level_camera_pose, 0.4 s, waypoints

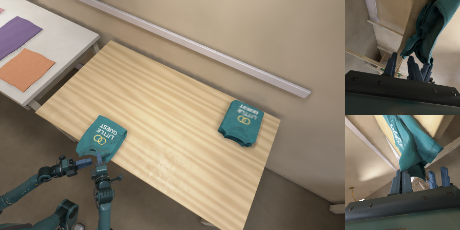R -336 962 266, -37 27 89, -17 92 -35, 2. L -409 1049 258, 92 18 35, 11 -97 22, 26. Base. Camera 1844, 3 89 46, 100 -3 0
R416740316463527589483592465002 L398762315592518535511403522026 B500500500

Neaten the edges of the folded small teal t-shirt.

R416740315463527589483592465000
